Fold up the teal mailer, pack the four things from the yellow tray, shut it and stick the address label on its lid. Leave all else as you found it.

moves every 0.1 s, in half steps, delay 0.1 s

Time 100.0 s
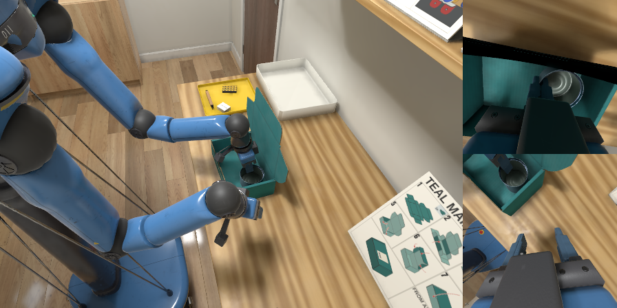C549 R510684356527588539594485468060e425672332 L514710415518598506529500404006e425662426

L500502500
hold
L500500500
hold
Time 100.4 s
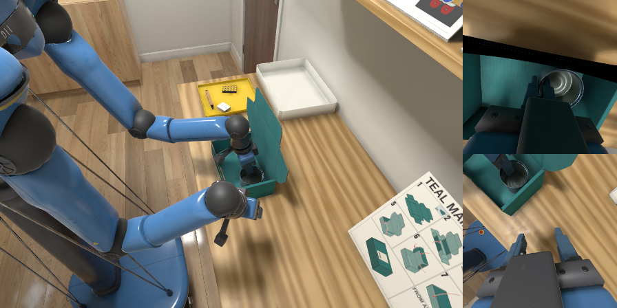C549 R510683356527588539594485468060e425672332 L514711415518598506529500404020e425662426

hold
hold
hold
L499462502501500496500
L499426502501500491500
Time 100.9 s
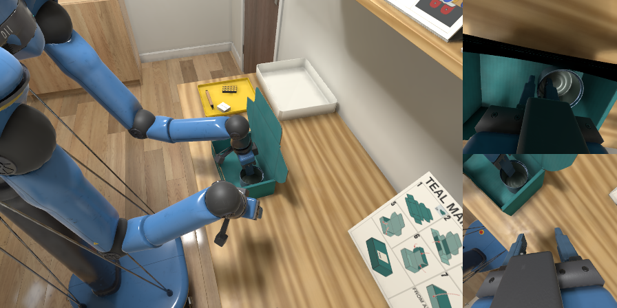C549 R510684356527588539594485468060e425672332 L513710414518598506529500404022e425662426

L499410502504500488500
L496414509505500486540
L484438535504502491540
L472470566502506497540
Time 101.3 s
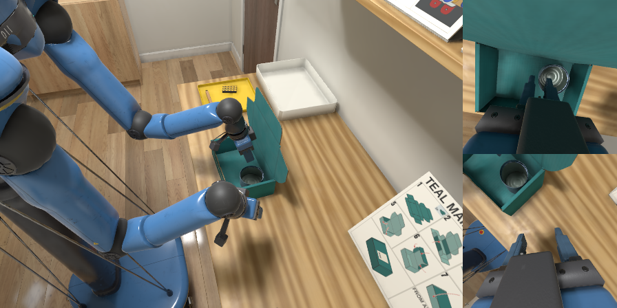C549 R510683356527588539594485468060e425672332 L513691416528596508528500404022e423663426

L465490586501506498537
L460498592502506501500
L459500594502506501500
L459500594503506500500
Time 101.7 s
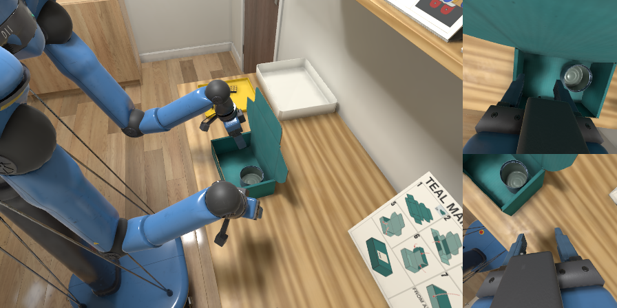C549 R510683356527588539594485468060e425672331 L505689435529595508524501403064e416666432

L460500592504508501500
L462500593503508502500
L467500597502506501500
L474500597502506501500
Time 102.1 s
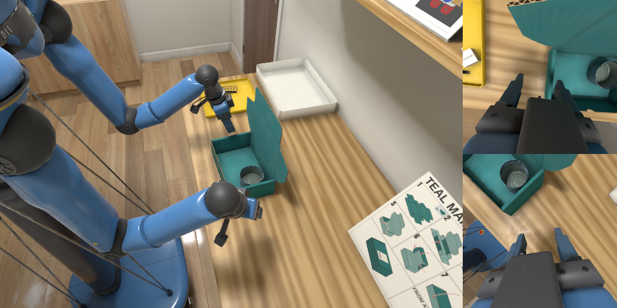C549 R510683356527588539594485468060e425672331 L496689456529595507518502402065e409669439

L483502599503508502500
L492500600504510501500
L496500601504510501500
L498502602503508502500
